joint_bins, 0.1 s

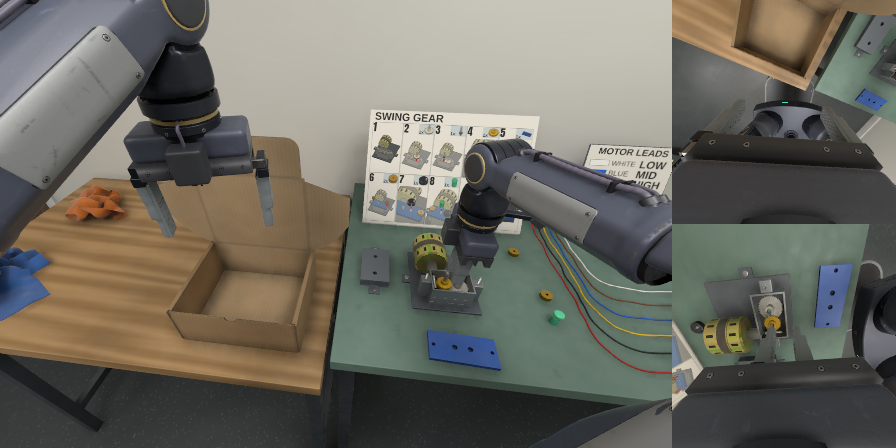R joints 21 3 21 96 -21 81 -69, 386 -305 107, 0 0 -100, -95 30 0, 23. L joints -50 19 -12 58 -13 115 33, 369 77 300, 0 0 -100, 0 -100 0, 110. Torso joints 361. Base. Camera 56 -16 535, 76 -14 -64, -18 -98 0

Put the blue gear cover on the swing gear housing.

129 116 126 143 131 124 126 146 128 128 128 128 128 128 128 255 128 128 128 128
